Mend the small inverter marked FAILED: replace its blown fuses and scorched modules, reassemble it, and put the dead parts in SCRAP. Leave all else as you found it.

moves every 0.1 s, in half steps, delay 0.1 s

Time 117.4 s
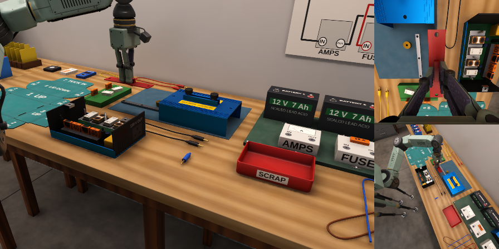C527 R456575469500600499456499410011e375535439

R504602509
R500584500
R500558500
R500538500
R500520500
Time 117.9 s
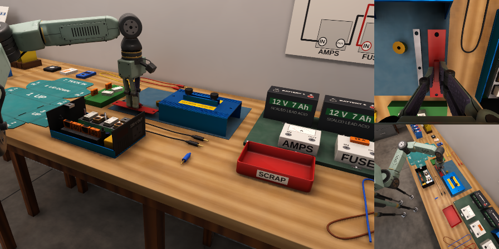C527 R458596471500600500456500410011e373544441

R500508500
hold
R500502500
hold
R500502500500500500515
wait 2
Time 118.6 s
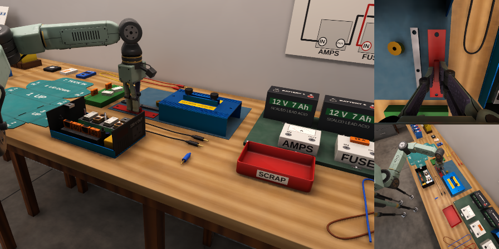C527 R458598471500600500456500410013e373544441

hold
hold
hold
R500496500
R500474500
